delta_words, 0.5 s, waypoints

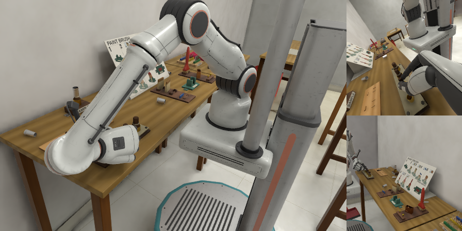R -159 469 666, -31 54 78, 93 2 36, 0, tips 22 51 177, 23 81 178, 9 63 95, -14 59 84, -30 57 76. Base. Camera 535, 4 49 87, 100 -8 0

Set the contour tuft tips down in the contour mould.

R left 7 up 30 away 6 tipnear 2 cw 1 tipleft 2 open 15t500488500i499513500m500500503r500498505l500499503 B500500500
